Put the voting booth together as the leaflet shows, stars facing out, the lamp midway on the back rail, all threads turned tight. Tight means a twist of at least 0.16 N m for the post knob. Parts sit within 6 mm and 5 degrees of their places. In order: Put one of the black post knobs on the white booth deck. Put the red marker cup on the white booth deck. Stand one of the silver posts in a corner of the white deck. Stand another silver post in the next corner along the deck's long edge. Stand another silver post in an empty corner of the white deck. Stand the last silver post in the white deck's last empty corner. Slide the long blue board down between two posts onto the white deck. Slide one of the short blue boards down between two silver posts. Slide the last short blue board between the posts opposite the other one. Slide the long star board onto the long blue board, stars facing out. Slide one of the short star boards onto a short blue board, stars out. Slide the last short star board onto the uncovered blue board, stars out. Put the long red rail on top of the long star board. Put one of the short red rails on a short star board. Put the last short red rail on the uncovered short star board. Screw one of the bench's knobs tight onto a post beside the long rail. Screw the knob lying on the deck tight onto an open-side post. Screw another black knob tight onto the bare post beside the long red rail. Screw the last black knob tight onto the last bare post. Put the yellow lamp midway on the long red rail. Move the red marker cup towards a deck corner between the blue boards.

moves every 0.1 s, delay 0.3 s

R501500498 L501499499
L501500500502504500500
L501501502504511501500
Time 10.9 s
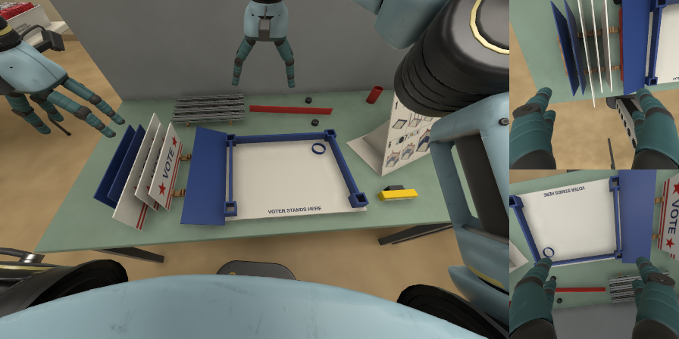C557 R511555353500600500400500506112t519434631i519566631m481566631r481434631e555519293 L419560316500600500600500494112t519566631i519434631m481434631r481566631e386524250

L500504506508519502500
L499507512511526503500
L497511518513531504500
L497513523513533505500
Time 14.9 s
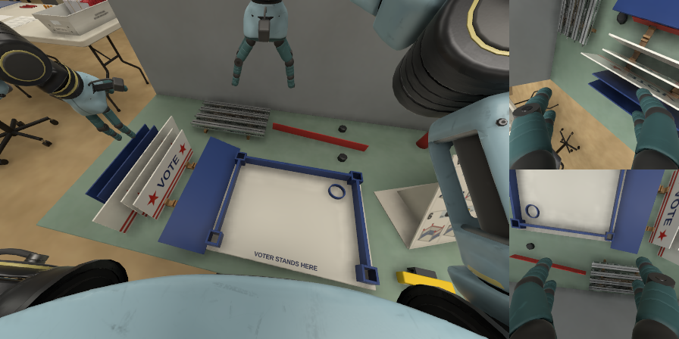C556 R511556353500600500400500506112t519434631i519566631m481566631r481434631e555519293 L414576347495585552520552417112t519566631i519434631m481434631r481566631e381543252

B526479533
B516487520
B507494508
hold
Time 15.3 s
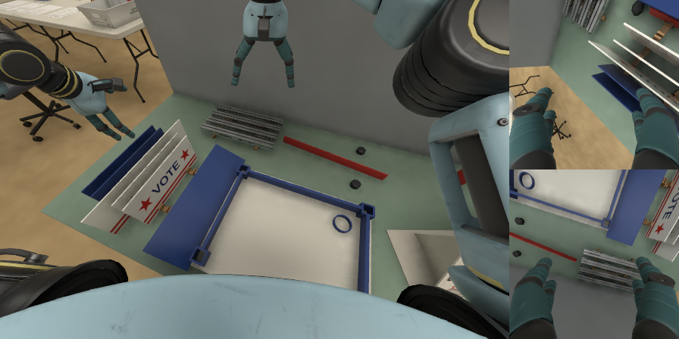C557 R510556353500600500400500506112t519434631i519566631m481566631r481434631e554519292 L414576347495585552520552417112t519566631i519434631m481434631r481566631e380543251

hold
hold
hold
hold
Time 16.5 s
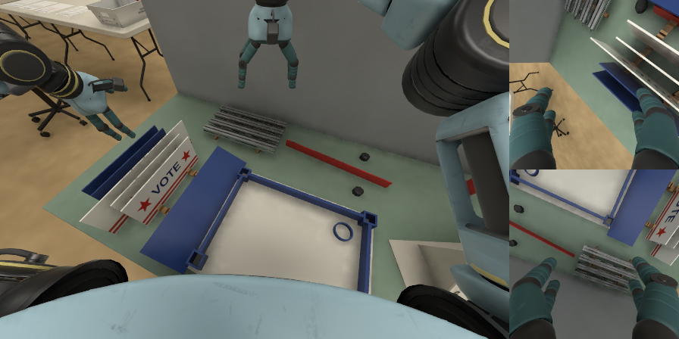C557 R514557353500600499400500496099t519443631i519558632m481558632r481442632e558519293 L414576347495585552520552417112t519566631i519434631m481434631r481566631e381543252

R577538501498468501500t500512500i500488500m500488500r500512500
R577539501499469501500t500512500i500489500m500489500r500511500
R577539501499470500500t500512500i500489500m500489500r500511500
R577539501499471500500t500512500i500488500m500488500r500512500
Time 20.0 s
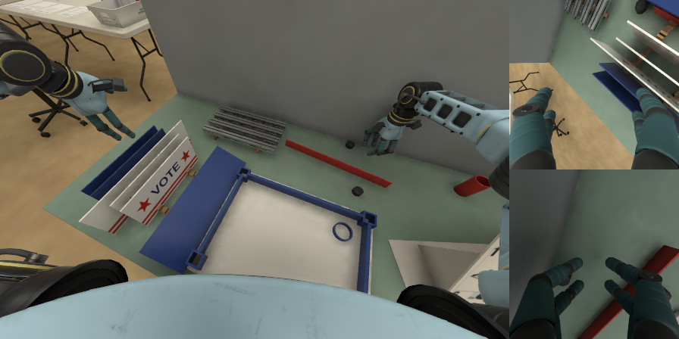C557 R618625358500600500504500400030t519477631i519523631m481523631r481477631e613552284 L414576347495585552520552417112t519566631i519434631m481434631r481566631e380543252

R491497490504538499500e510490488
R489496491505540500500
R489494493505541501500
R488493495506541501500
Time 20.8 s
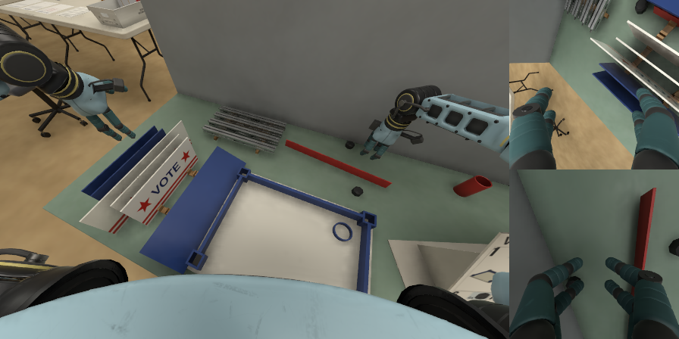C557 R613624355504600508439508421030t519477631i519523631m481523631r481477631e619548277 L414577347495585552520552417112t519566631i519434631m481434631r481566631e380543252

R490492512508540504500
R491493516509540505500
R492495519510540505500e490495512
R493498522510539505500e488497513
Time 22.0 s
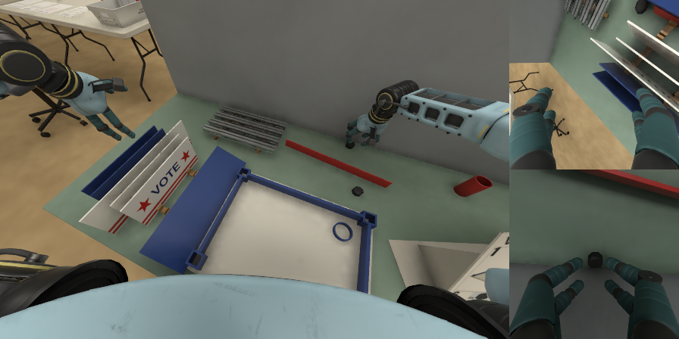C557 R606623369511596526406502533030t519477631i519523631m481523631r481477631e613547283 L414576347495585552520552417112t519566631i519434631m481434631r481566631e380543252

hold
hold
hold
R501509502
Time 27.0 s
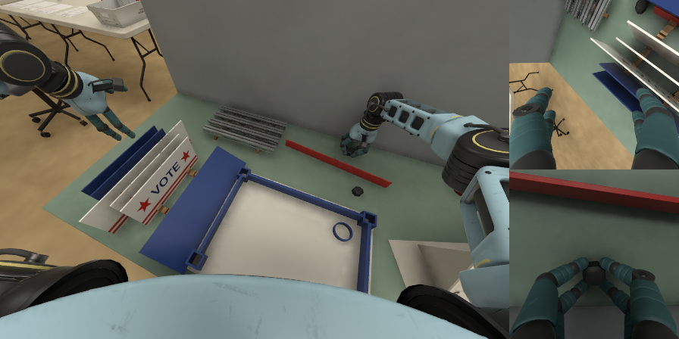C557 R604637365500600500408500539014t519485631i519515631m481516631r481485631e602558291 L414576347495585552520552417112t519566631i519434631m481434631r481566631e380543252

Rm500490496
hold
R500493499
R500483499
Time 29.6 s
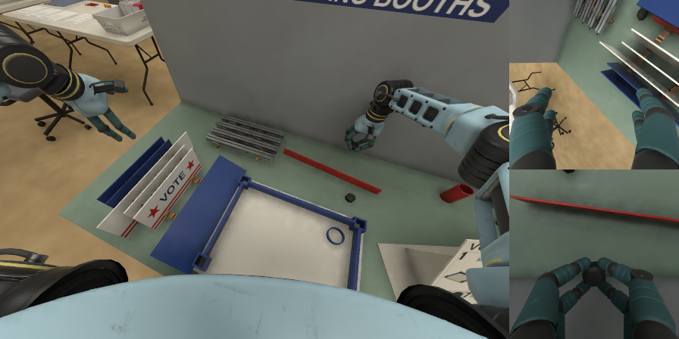C557 R604628365500600500408500539008t519488630i519513630m481513630r481487630e605553290 L414577347495585552520552417112t519566631i519434631m481434631r481566631e380544252

R490491493499494500500
R477483487499487500500
R458482476498481500500
R443486467498478501500t499507497i500487495m500489496r500513494
R433492460497477501500t499509496i500485494m500487495r500515493
R430496456497477501500t499510496i500484493m500485494r500517492
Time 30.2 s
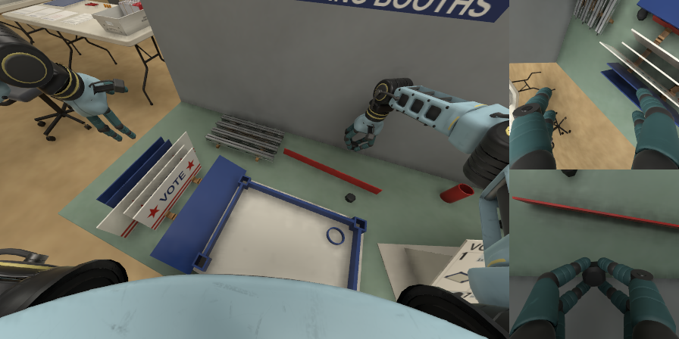C557 R602626364500600500407500536008t519488630i519513630m481513630r481487630e606552289 L414577347495585552520552417112t519566631i519434631m481434631r481566631e380544252

R429499454498478501500
R429500452498479502500e497490501
R430500451498479502500e494493504
R430500450498479502500e489493508
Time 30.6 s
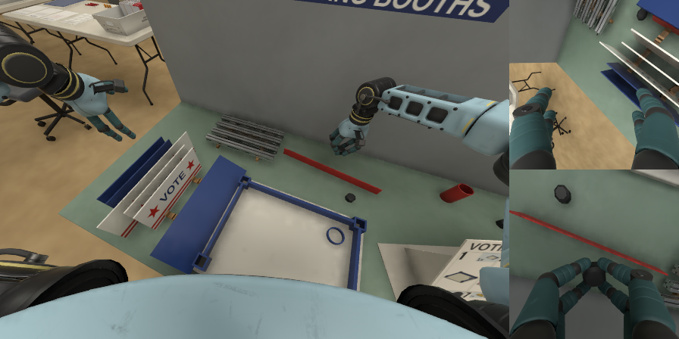C556 R582622353500600498401500510008t519488630i519512630m481513630r481488630e611547285 L414577347495585552520552417112t519566631i519434631m481434631r481566631e380544252

R431500449499479501500
R432499448499479501500
R433499447500479501500
R434499446500479502500
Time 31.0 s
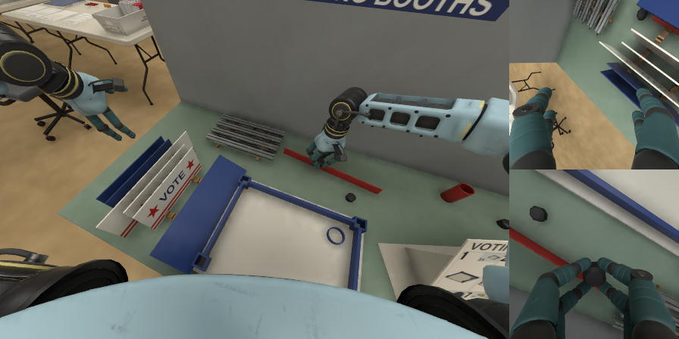C557 R560622338500600497401500487007t519489630i519512630m481513630r481488630e610544286 L414576347495585552520552417112t519566631i519434631m481434631r481566631e381543252

R435500445500478502500
R436501443500478502500
R438506443501476501500e454499522
R441512445502475501500
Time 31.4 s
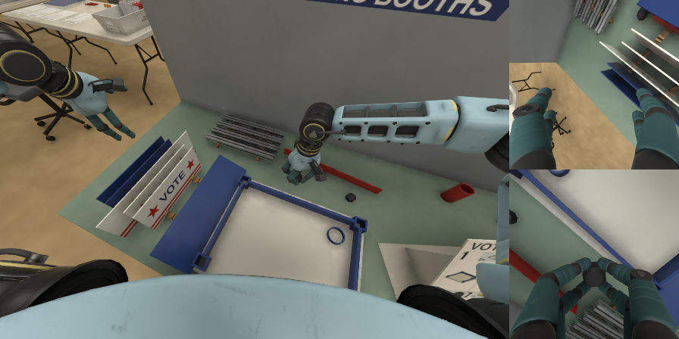C557 R538621322501600497407500464007t519489630i519512630m481513630r481488630e603542290 L414576347495585552520552417112t519566631i519434631m481434631r481566631e381543252

R455526456502478501500
R471538470501483501500
R486542483500490501500
R495538492
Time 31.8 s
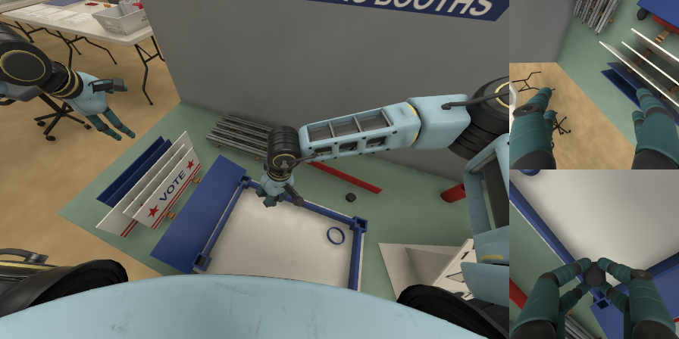C556 R518623304501600499419500442007t519489630i519512630m481513630r481488630e589541297 L414576347495585552520552417112t519566631i519434631m481434631r481566631e381543252

R499526496500498501500
hold
hold
Rt500505498i500489495m500491496r500510496
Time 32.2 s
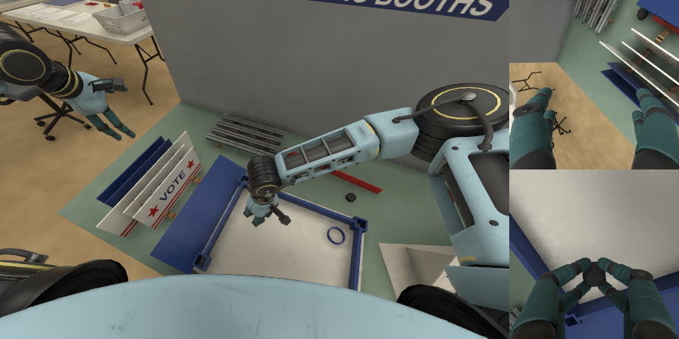C556 R511633297501600500428500431007t519489630i519512630m481513630r481488630e580547301 L414576347495585552520552417112t519566631i519434631m481434631r481566631e381542252

hold
hold
Rm500491497
hold
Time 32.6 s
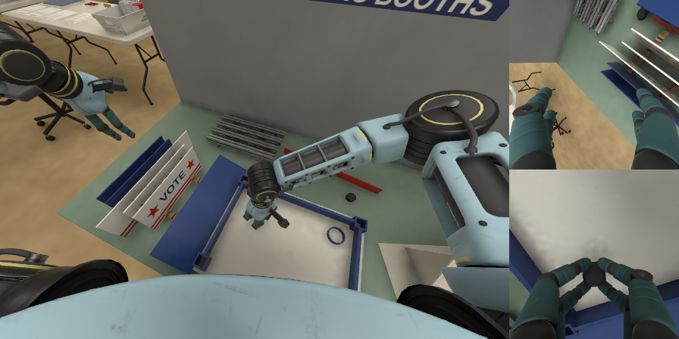C556 R511638296500600500429500430007t519489630i519512630m481513630r481488630e579550301 L414576347495585552520552417112t519566631i519434631m481434631r481566631e381543252

R501499500
hold
hold
hold
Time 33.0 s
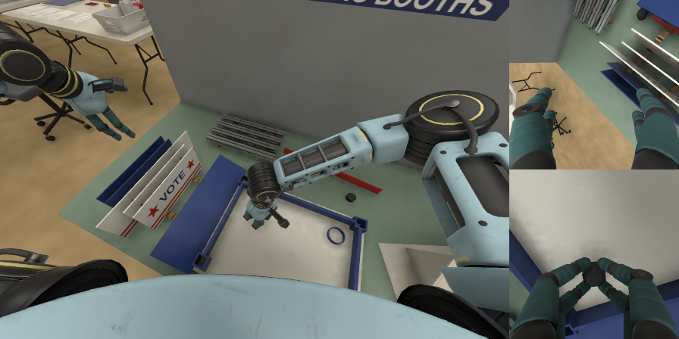C556 R511638296500600500429500430008t519488630i519512630m481513630r481488630e579550301 L414576347495585552520552417112t519566631i519434631m481434631r481566631e381543252

R501507500
R501514500
R501519499
R501519499
R500516499
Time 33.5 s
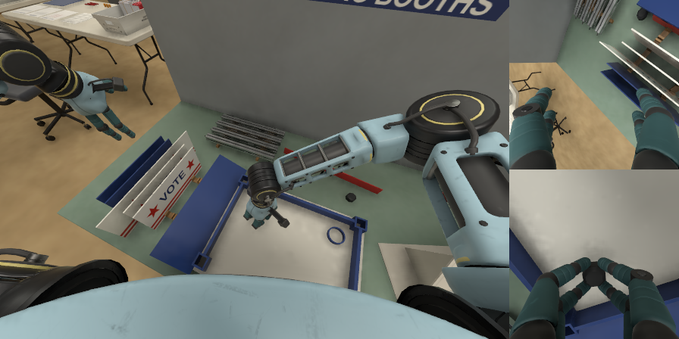C556 R511638297500600500429500430008t519488630i519513630m481513630r481488630e580550301 L414576347495585552520552417112t519566631i519434631m481434631r481566631e381543252

R501512499501500500500
hold
R501503499
hold
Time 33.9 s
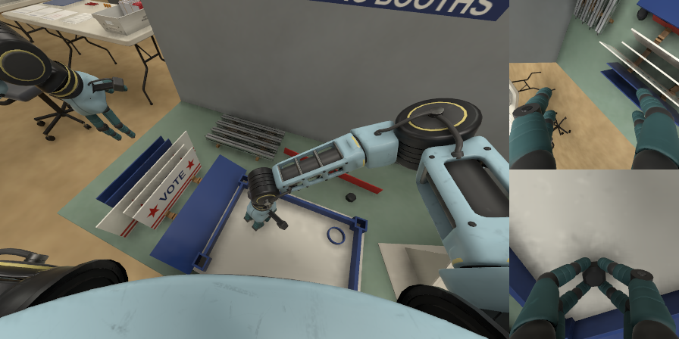C556 R511644297500600499429500430008t519488630i519513630m481513630r481488630e578553301 L414576347495585552520552417112t519566631i519434631m481434631r481566631e381543252

hold
hold
Rt499504498i500491496m501493497r501508497
Rt500501499i500497499m500498499r500503499
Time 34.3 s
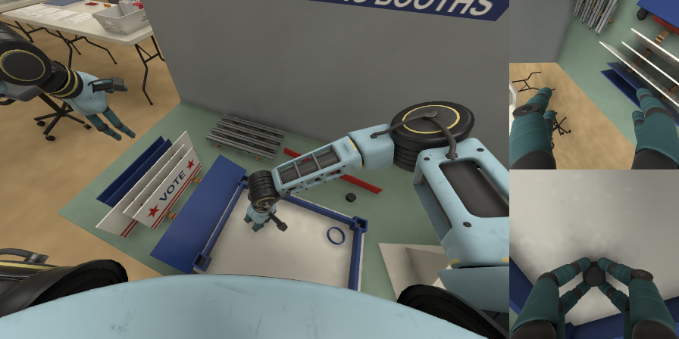C556 R511646297500600500429500430008t519488630i519513630m481513630r481488630e578554301 L414576347495585552520552417112t519566631i519434631m481434631r481566631e381543252

Rt500499500i500501500m500501500r500499500
Rt500497500i500503500m500503500r500497500
Rt500495500i500505500m500505500r500495500
R501497499t500481501i500519500m500519500r500481500
R501487499t499475501i500526500m500525500r500474500
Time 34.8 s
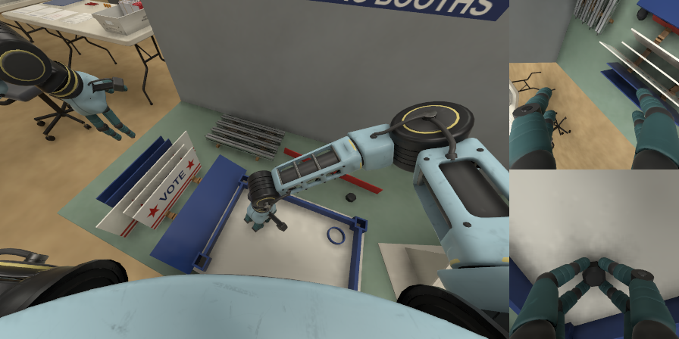C556 R511646297500600500429500430010t519487630i519513630m481514630r481487630e578554301 L414576347495585552520552417112t519566631i519434631m481434631r481566631e381543252

R501474500t499482501i500519500m500518500r500481500e504482499
R505463501500498500500t500493500i500509500m500509500r500491500
R512459503500495500500m500501500
R532464509500491500500t500501500
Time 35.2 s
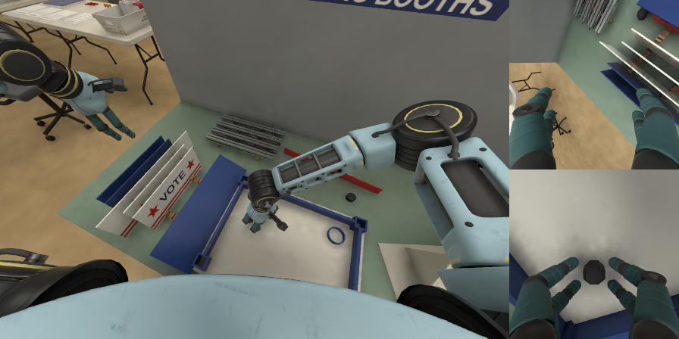C557 R511644297500600500429500430049t519467631i519532631m481532631r481468631e578554301 L414576347495585552520552417112t519566631i519434631m481434631r481566631e381543252

R553473516500488500500
R570483522499487500500
R578490523499487499500
R582494523499487499500e563493458
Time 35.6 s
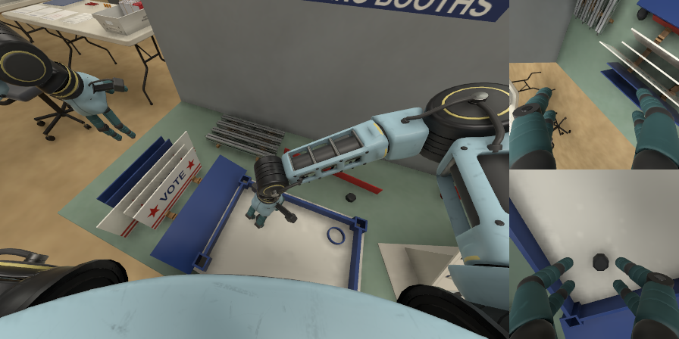C556 R516633299500600501433500426057t519464631i519537630m481536631r481463631e584546300 L414577347495585552520552417112t519566631i519434631m481434631r481566631e381543252

R582496522500488499500e557494454
R583497521500489499500e552499451
R583497521500489499500e547510449
R584497520500489499500e542515448
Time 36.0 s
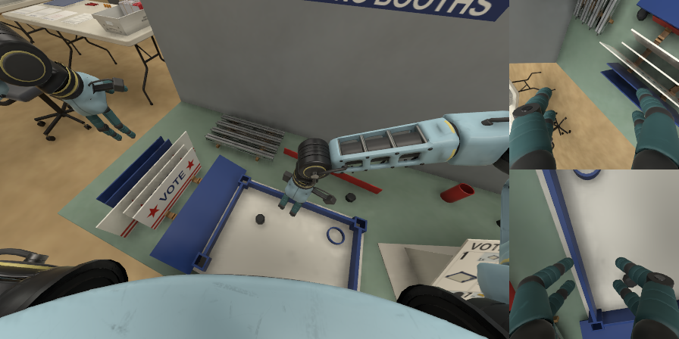C557 R540629307499600500444500417056t519464631i519537630m481536631r481463631e605542289 L414576347495585552520552417112t519566631i519434631m481434631r481566631e381543252

R585497519500489499500e535514449
R585496518500490499500e527511454
R585496518500490499500e521511459
R584495518500490498500e515512467
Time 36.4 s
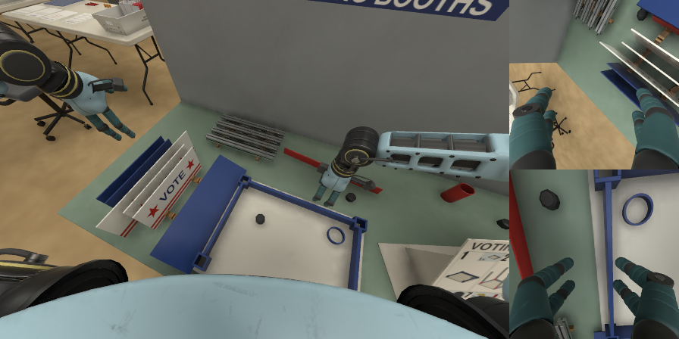C556 R566628314499600500455500411056t519464631i519537630m481536631r481463631e621544273 L414576347495585552520552417112t519566631i519434631m481434631r481566631e381543252

R585495517500490498500e511510473
R585494516500490498500e507507480
R585493516500490499500e504503488
R585493515500490499500
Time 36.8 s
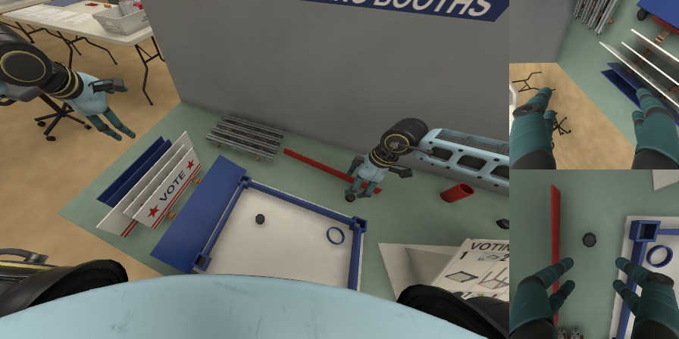C556 R589627320499600500464500407056t519464631i519537630m481536631r481463631e629548259 L414576347495585552520552417112t519566631i519434631m481434631r481566631e380543252

R585493515500490499500
R585494515501489499500
R584495514501489499500
R579497512501489499500
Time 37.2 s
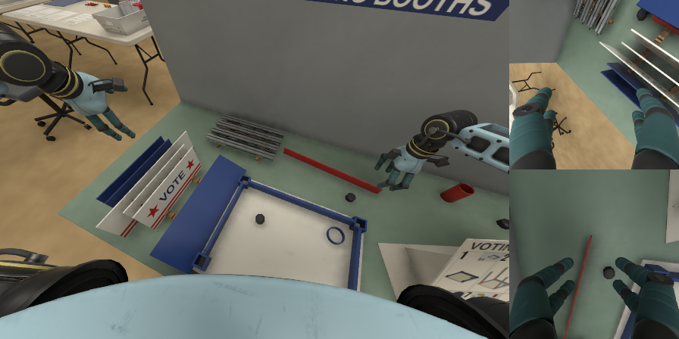C556 R619624326499600499476499403056t519464631i519537630m481536631r481463631e631549254 L414576347495585552520552417112t519566631i519434631m481434631r481566631e380543252

R571500511501490499500
R556506508501490498500
R540511505501491498500
R524510502
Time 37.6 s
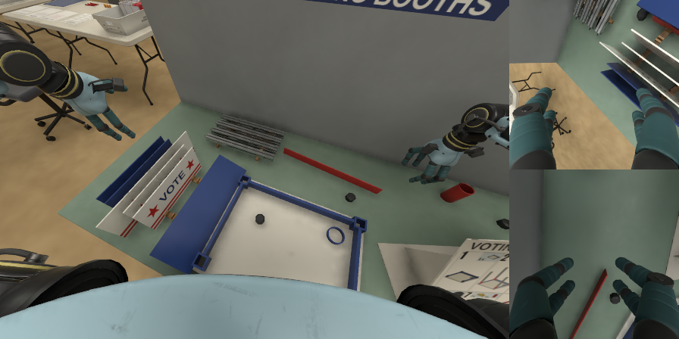C556 R642623331498600499487499401056t519464631i519537630m481536631r481463631e630550258 L414576347495585552520552417112t519566631i519434631m481434631r481566631e380543252

hold
hold
hold
R500500499
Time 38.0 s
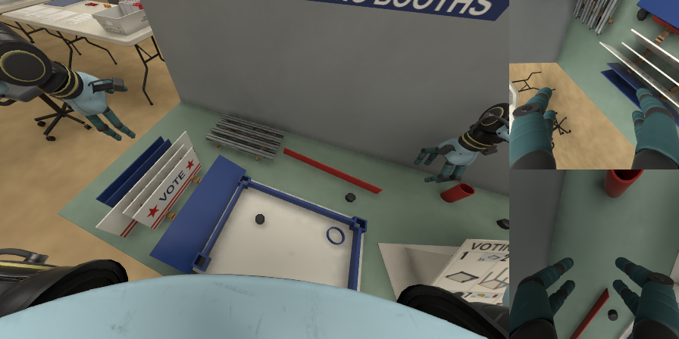C557 R657626333499600500497500400056t519464631i519537630m481536631r481463631e626552266 L414576347495585552520552417112t519566631i519434631m481434631r481566631e380543252

hold
B499496500
B495486501
B491471501
B487457502
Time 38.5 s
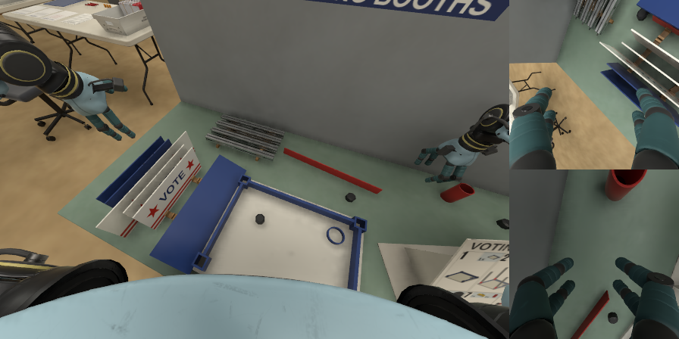C556 R658626334500600500497500400056t519464631i519537630m481536631r481463631e626553266 L414576347495585552520552417112t519566631i519434631m481434631r481566631e380543252

B484448502
B482445502
B483447502
B486455502
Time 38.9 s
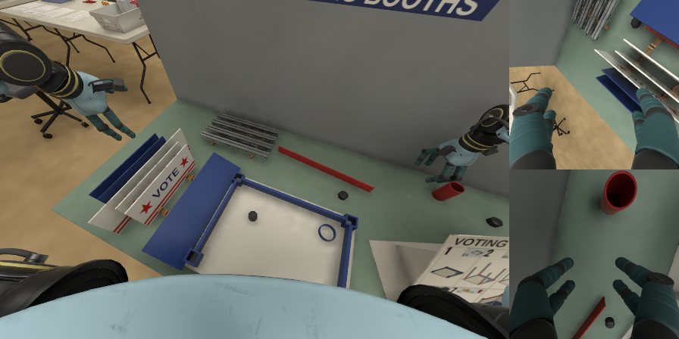C557 R659625333500600500497500400056t519464631i519537630m481536631r481463631e628553265 L414577347495585552520552417112t519566631i519434631m481434631r481566631e382543252

B490468502
B495484501
hold
hold
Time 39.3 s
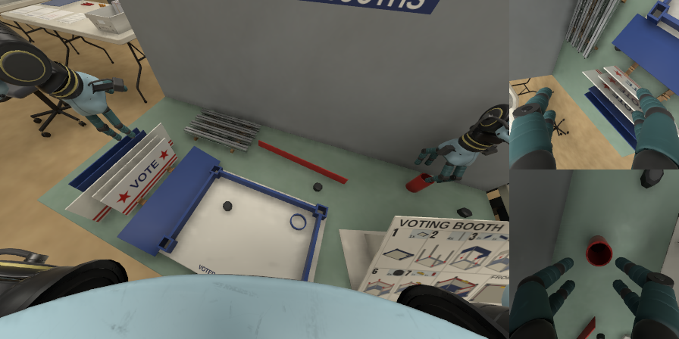C556 R658627334499600500497500400056t519464631i519537630m481536631r481463631e625553267 L413576347494585552520552417112t519566631i519434631m481434631r481566631e379543253

hold
hold
hold
hold
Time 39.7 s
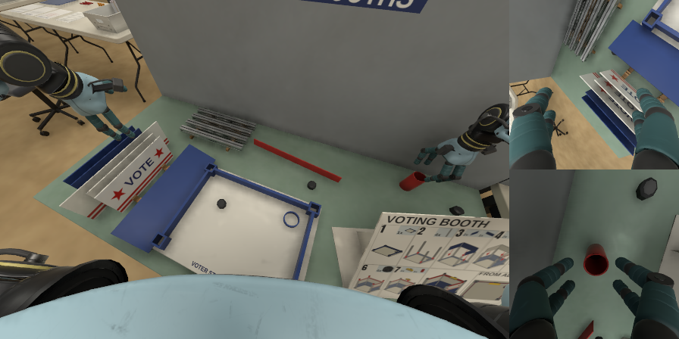C557 R658626334500600500497500400056t519464631i519537630m481536631r481463631e626553266 L413577347495585552520552417112t519566631i519434631m481434631r481566631e380543252

hold
hold
hold
hold
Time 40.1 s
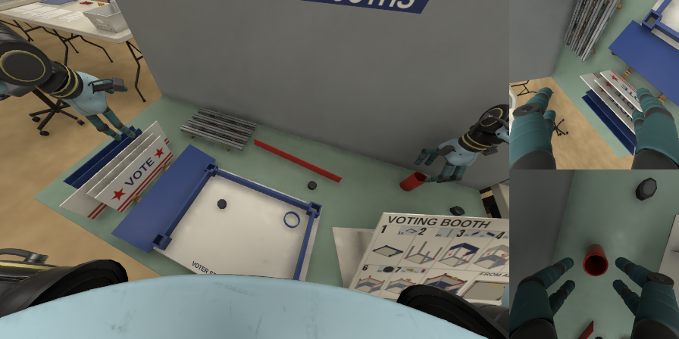C556 R658626334500600500497500400056t519464631i519537630m481536631r481463631e626553266 L414576347495585552520552417112t519566631i519434631m481434631r481566631e380543252

R500498497
R500497497
R500497497
hold
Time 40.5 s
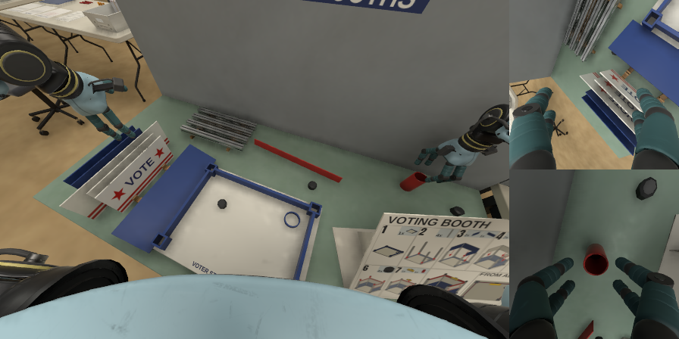C556 R658626334500600500497500400056t519464631i519537630m481536631r481463631e626553266 L414576347495585552520552417112t519566631i519434631m481434631r481566631e380543252

R500499498
hold
hold
hold
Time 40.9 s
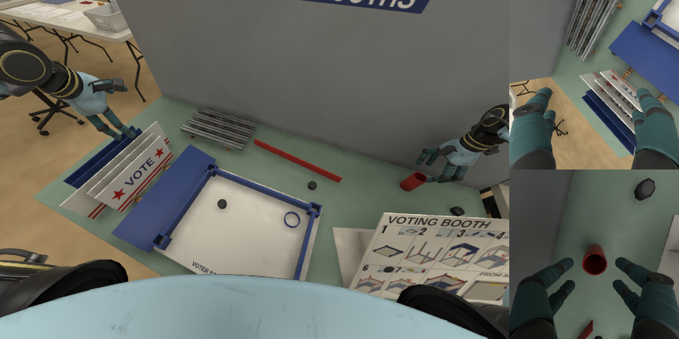C556 R658626333500600500497500400056t519464631i519537630m481536631r481463631e626552265 L414576347495585552520552417112t519566631i519434631m481434631r481566631e380543252

hold
R498499499
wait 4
R499509499
R499519499
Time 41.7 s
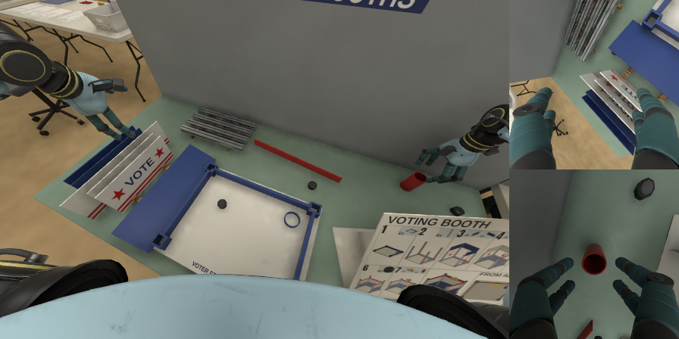C556 R658626333500600500497500400056t519464631i519537630m481536631r481463631e626552265 L414576347495585552520552417112t519566631i519434631m481434631r481566631e380543252

R499526499
R499528499
R500525499500500499500
R500522498
R500518499
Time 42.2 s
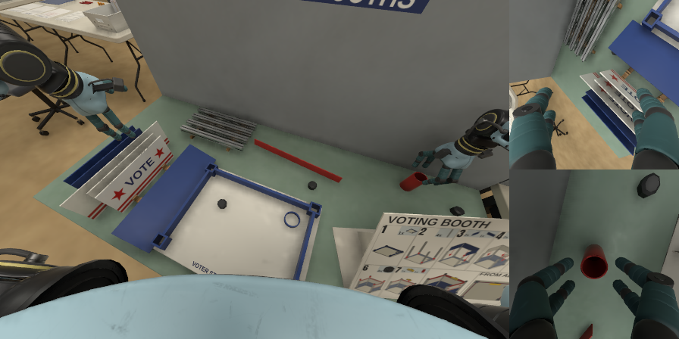C556 R658629333500600500497500400056t519464631i519537630m481536631r481463631e626554266 L414576347495585552520552417112t519566631i519434631m481434631r481566631e380543252

R499514499
R499509499
hold
hold
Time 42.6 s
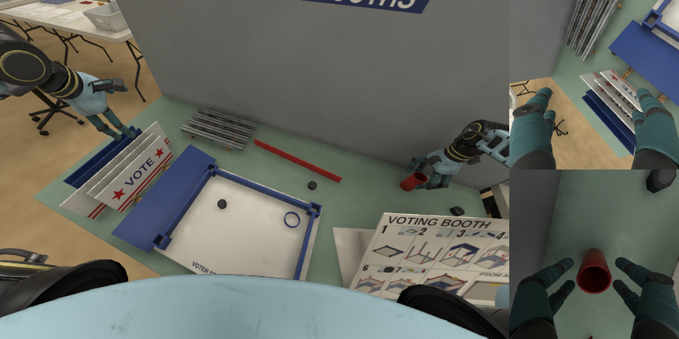C556 R658637333500600500497500400056t519464631i519537630m481536631r481463631e624558268 L414576347495585552520552417112t519566631i519434631m481434631r481566631e380543252

hold
hold
Rt500505500i500495500m500495500r500505500
hold
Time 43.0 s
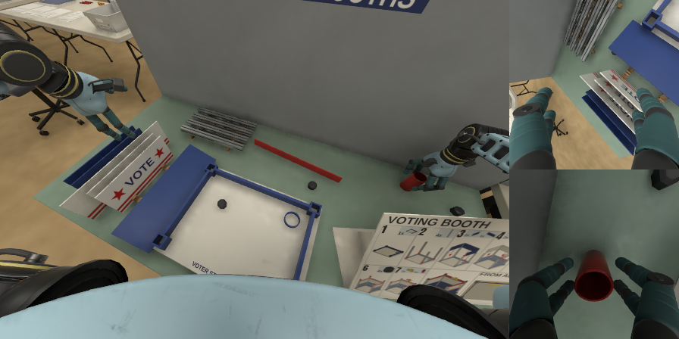C556 R658641333500600500497500400056t519464631i519537630m481536631r481463631e624559269 L414576347495585552520552417112t519566631i519434631m481434631r481566631e380543252

Rt500505500m500495500r500505500
Rt500505500i500495500m500495500r500505500
Rt500505500i500495500m500495500r500505500
Rt500505500m500495500r500505500
Rt500505500i500496500m500495500r500504500
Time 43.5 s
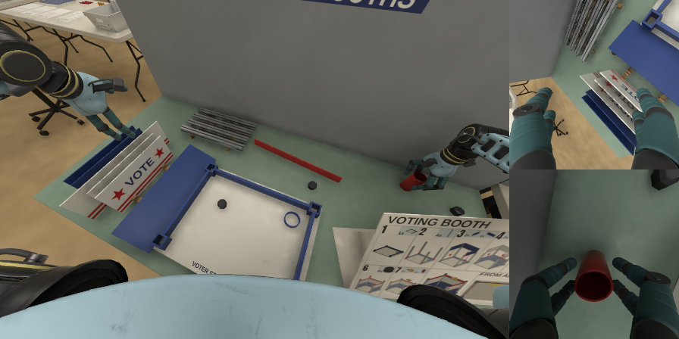C556 R658641333500600500497500400047t519469631i519533631m481531631r481468631e624559269 L414576347495585552520552417112t519566631i519434631m481434631r481566631e380543252

Rt500505500i500496500m500495500r500504500
Rt500505500i500496500m500495500r500504500
Rt500505500i500496500m500495500r500504500
Rt500500501i500496500m500499500r500504500
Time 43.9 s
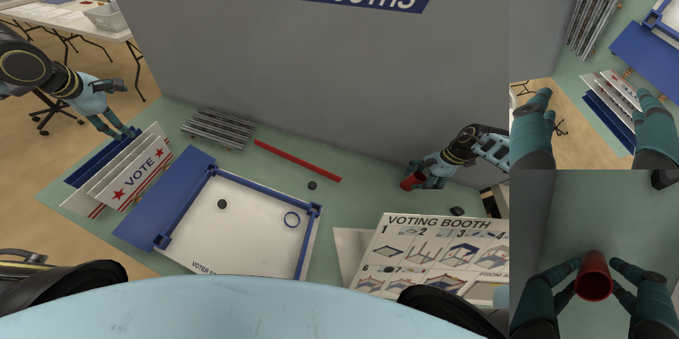C556 R658641333500600500497500400038t519474631i519528631m481527631r481472631e624559269 L414576347495585552520552417112t519566631i519434631m481434631r481566631e380543252

Rt500499500i500496500r500504500
Ri500496501m500501500r500504501
Rt500503499i500499500m500498499r500501500
Rt500509498i500492498m500489497r500508498
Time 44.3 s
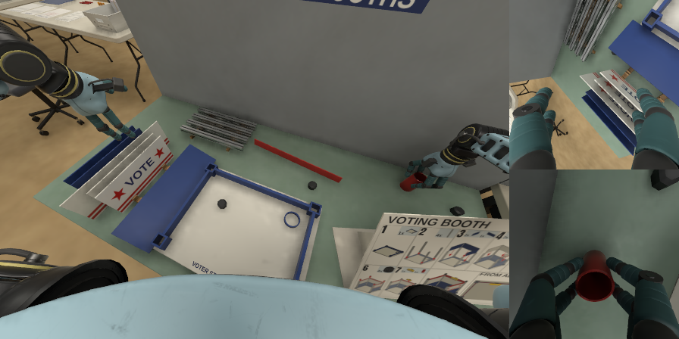C556 R658641333500600500497500400030t519478632i519524631m481524631r481477631e624559269 L414576347495585552520552417112t519566631i519434631m481434631r481566631e380543252

Rt500513496i500484494m500481494r500516494
Rt500515495i500478492m500477492r500521492
hold
Rm500479492
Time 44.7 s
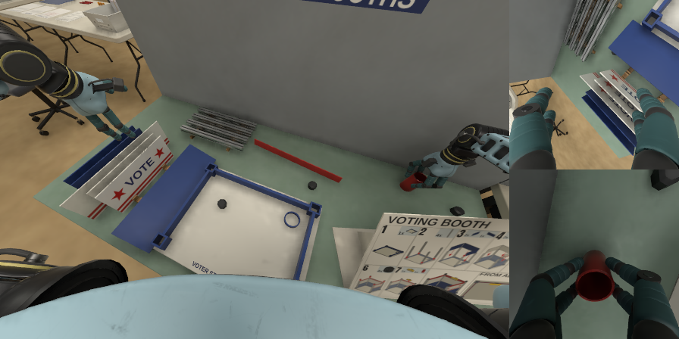C556 R658641333500600500497500400027t519480631i519523631m481523631r481479631e624559269 L414576347495585552520552417112t519566631i519434631m481434631r481566631e380543252

Ri500481492
R500490499
R500475500
R495461499500498500500
R487451498500494501500
R470454495500489501500
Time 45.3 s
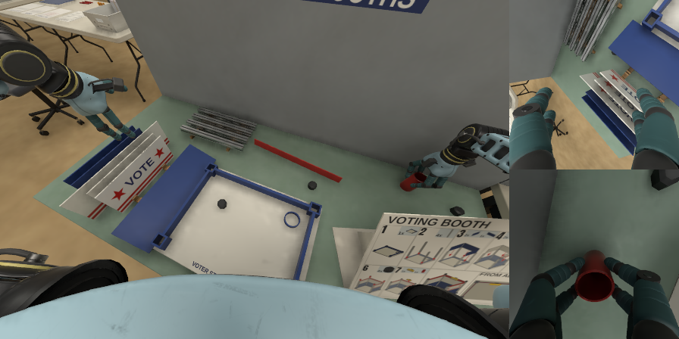C556 R658641333500600500497500400024t519480631i519521630m481521631r481480630e624559269 L414576347495585552520552417112t519566631i519434631m481434631r481566631e380543252

R448464491500485501500
R429477488500482500500
R418486486499482500500
R414491486499482501500e504495484
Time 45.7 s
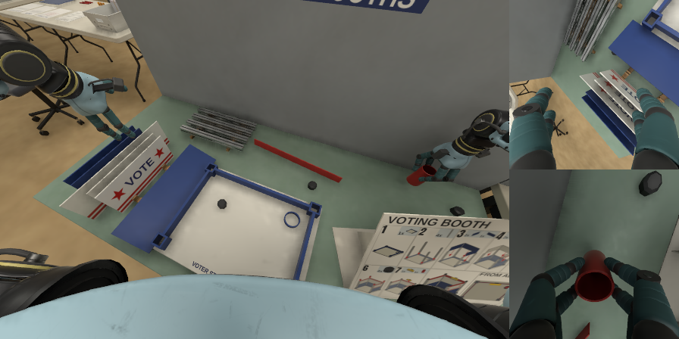C557 R656629333500600500501500400024t519480631i519521630m481521631r481480630e627552263 L414576347495585552520552417112t519566631i519434631m481434631r481566631e380543252

R413494485499483501500e502495492
R412495484499483502500
R412496483499484502500
R412496483499484502500
